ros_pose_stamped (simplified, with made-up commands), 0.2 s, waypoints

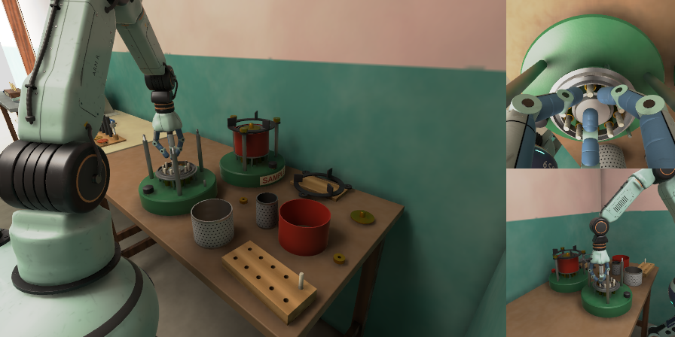R 405 189 143, 0 0 -100, 37 -93 0, 19, tips 0 -18 146, 15 8 146, -15 9 146. Base. Camera -246 -485 506, 79 44 -43, 48 -88 -2
pose: {position: {x: 0.4046, y: 0.1889, z: 0.1431}, orientation: {x: 0.982, y: 0.191, z: 0.000, w: 0.000}}
gripper: {position: 0.0189}
thumb: {thumb_x: 0.0000, thumb_y: -0.0179, thumb_z: 0.1459}
index: {index_x: 0.0149, index_y: 0.0084, index_z: 0.1460}
middle: {middle_x: -0.0151, middle_y: 0.0086, middle_z: 0.1462}
base: {forward: 0.0000, left: 0.0000, turn_left: 0.000}

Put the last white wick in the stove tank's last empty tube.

pose: {position: {x: 0.3982, y: 0.1642, z: 0.1621}, orientation: {x: 0.984, y: 0.178, z: 0.000, w: 0.000}}
gripper: {position: 0.0243}
thumb: {thumb_x: 0.0000, thumb_y: -0.0202, thumb_z: 0.1466}
index: {index_x: 0.0178, index_y: 0.0095, index_z: 0.1460}
middle: {middle_x: -0.0180, middle_y: 0.0102, middle_z: 0.1463}
base: {forward: 0.0000, left: -0.0001, turn_left: 0.000}
